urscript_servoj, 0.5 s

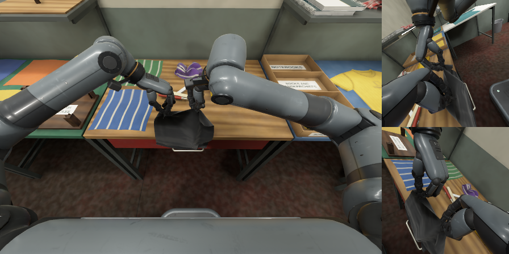R joints 54 50 -48 132 59 -89 60, 465 -19 930, -20 1 -98, 90 40 -18, 0, tips 17 44 121, 24 56 124, 6 56 123, -13 52 121. L joints 43 63 -32 124 98 -75 -12, 464 97 920, -15 0 -99, -24 97 3, 0, tips 17 -43 122, 24 -57 125, 6 -56 124, -13 -52 121. Torso joints 560. Base. Head 0 55. Camera 122 0 1304, 57 0 -82, 0 -100 0
servoj([0.9410, 0.8712, -0.8431, 2.3078, 1.0289, -1.5613, 1.0546]) # right
rq_move(255) # right
set_thumb([0.017, 0.044, 0.121]) # right
set_index([0.024, 0.056, 0.124]) # right
set_middle([0.006, 0.056, 0.123]) # right
set_ring([-0.013, 0.052, 0.121]) # right
servoj([0.7448, 1.1020, -0.5667, 2.1696, 1.7081, -1.3030, -0.2113]) # left
rq_move(255) # left
set_thumb([0.017, -0.043, 0.122]) # left
set_index([0.024, -0.057, 0.125]) # left
set_middle([0.006, -0.056, 0.124]) # left
set_ring([-0.013, -0.052, 0.121]) # left
set_torso([0.560])
set_base([0.000, 0.000, 0.0000])
set_head([-0.0009, 0.9592])

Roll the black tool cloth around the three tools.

servoj([0.9579, 0.7996, -0.8812, 2.0965, 1.0704, -1.5254, 0.9835]) # right
set_thumb([0.018, 0.049, 0.119]) # right
set_index([0.024, 0.051, 0.122]) # right
set_middle([0.006, 0.055, 0.123]) # right
servoj([0.8077, 0.9851, -0.6461, 1.9478, 1.7123, -1.3517, -0.3013]) # left
set_thumb([0.019, -0.055, 0.117]) # left
set_index([0.023, -0.045, 0.121]) # left
set_middle([0.006, -0.052, 0.122]) # left
set_ring([-0.013, -0.051, 0.121]) # left
set_base([0.000, 0.000, -0.0001])
